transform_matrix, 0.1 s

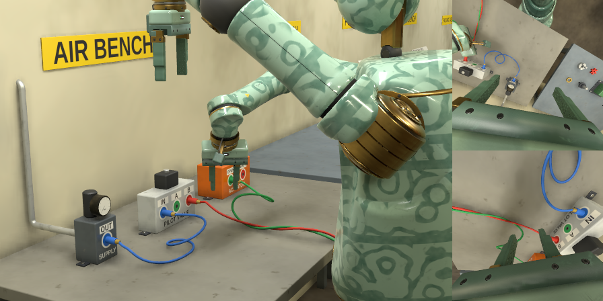R 466 -309 991, 12 -34 -93, 94 34 0, 45. L 482 -3 1304, 0 0 -100, 0 100 0, 110. Base. Camera 7 1237 1434, 27 -94 -22, -96 -28 -1
right matrix: -0.323 0.939 0.119 0.466 0.876 0.344 -0.337 -0.309 -0.357 -0.004 -0.934 0.991; gripper: 0.045
left matrix: -1.000 0.000 0.001 0.482 0.000 1.000 0.002 -0.003 -0.001 0.002 -1.000 1.304; gripper: 0.110
base: 0.000 0.000 0.000

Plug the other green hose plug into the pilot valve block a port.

right matrix: -0.174 0.983 0.062 0.446 0.918 0.184 -0.352 -0.313 -0.357 -0.004 -0.934 0.992
left matrix: -1.000 0.000 0.002 0.482 0.000 1.000 0.002 -0.003 -0.002 0.002 -1.000 1.304
